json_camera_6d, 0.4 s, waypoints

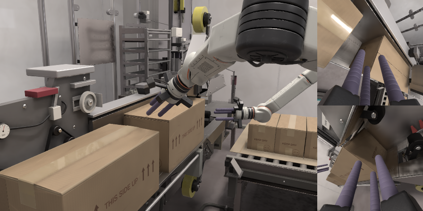R 307 43 1517, -100 2 0, 0 -24 97, 41. L -16 16 1026, -55 52 65, -22 -85 49, 41. Camera 513, 0 -97 -23
{"right": {"position": [0.307, 0.043, 1.517], "rotation": [-0.015, -0.972, -0.236, -0.005, -0.236, 0.972], "gripper": 0.041}, "left": {"position": [-0.016, 0.016, 1.026], "rotation": [-0.806, -0.127, -0.578, -0.217, -0.845, 0.488], "gripper": 0.041}}

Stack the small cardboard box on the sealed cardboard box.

{"right": {"position": [0.304, 0.049, 1.516], "rotation": [-0.016, -0.976, -0.218, -0.022, -0.218, 0.976], "gripper": 0.041}, "left": {"position": [-0.016, 0.017, 1.028], "rotation": [-0.804, -0.127, -0.580, -0.217, -0.846, 0.487], "gripper": 0.041}}
